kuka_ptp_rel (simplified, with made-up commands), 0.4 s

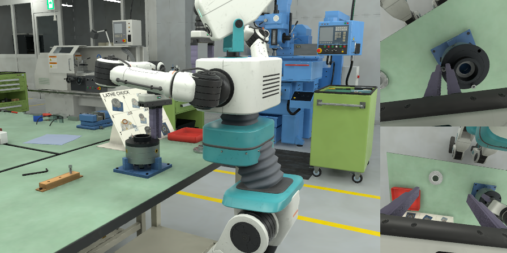R joints 144 55 -101 107 -49 112 -122, 325 -260 1172, 0 0 -100, 0 100 0, 128. L joints 99 14 -92 100 -82 89 -112, 393 -1 932, 0 0 -100, 32 95 0, 12. Torso joints 323. Base. Camera -457 1191 1256, 49 -85 -20, -86 -50 0

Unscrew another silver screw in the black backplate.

R: PTP_REL {A1 -0.04, A2 -0.01, A3 -0.01, A4 0.06, A5 -0.02, A6 -0.06, A7 0.03}
L: PTP_REL {A1 0.59, A2 0.14, A3 -0.76, A4 -0.05, A5 0.55, A6 -0.86, A7 1.65}
L: GRIP(0.0)
